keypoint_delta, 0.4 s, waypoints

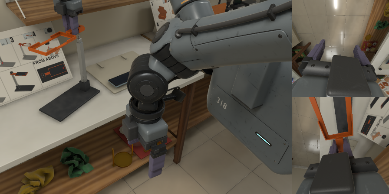R -266 428 946, 1 100 0, -89 1 45, 21. L 17 466 386, 0 100 0, -47 0 88, 94. Base. Camera 771, 3 62 79, 100 -5 0

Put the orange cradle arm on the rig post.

R471520506478500509516499493 L500500500501501500501501500 B500500500
